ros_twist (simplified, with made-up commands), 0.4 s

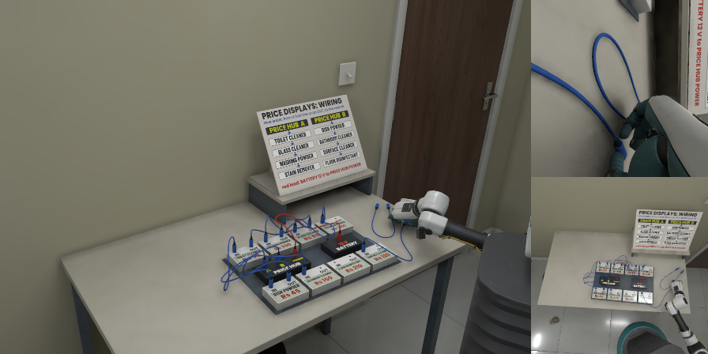R 426 -415 1, -1 -65 -76, 100 -2 0, 9, tips 17 30 106, 18 64 108, 6 44 74, -10 40 66, -21 39 59. Base. Camera 159 1202 899, 41 -81 -42, -89 -46 2

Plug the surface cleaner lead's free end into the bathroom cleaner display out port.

twist: {linear: {x: 0.000, y: 0.000, z: 0.000}, angular: {x: 0.00, y: 0.00, z: 0.00}}
gripper: {position: 0.002}
thumb: {thumb_x: 0.000, thumb_y: 0.013, thumb_z: 0.000}
index: {index_x: 0.003, index_y: -0.011, index_z: -0.001}
middle: {middle_x: 0.000, middle_y: 0.000, middle_z: 0.000}
ring: {ring_x: 0.000, ring_y: 0.000, ring_z: 0.000}
little: {little_x: 0.000, little_y: 0.000, little_z: 0.000}
cmd_vel: {linear: {x: 0.000, y: 0.000}, angular: {z: 0.000}}
